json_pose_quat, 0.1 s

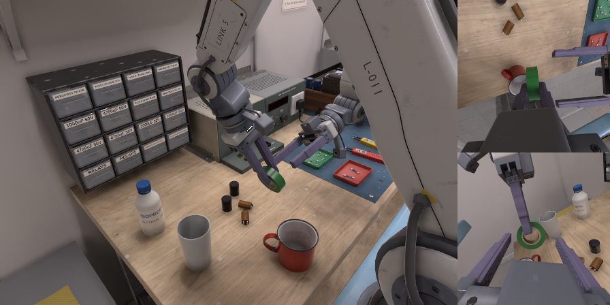R 609 -34 999, 10 96 -26, 82 -23 -52, 80. L 606 22 999, -26 -33 -90, -2 -94 35, 18. Camera 311 406 1359, 62 -57 -53, -70 -72 -5
{"right": {"position": [0.609, -0.034, 0.999], "rotation": [0.517, -0.715, -0.343, -0.321], "gripper": 0.080}, "left": {"position": [0.606, 0.022, 0.999], "rotation": [0.175, 0.975, -0.032, -0.130], "gripper": 0.018}}

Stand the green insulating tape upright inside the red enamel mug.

{"right": {"position": [0.603, -0.091, 1.004], "rotation": [0.517, -0.715, -0.344, -0.320]}, "left": {"position": [0.571, 0.022, 0.978], "rotation": [0.098, 0.987, -0.035, -0.120], "gripper": 0.000}}
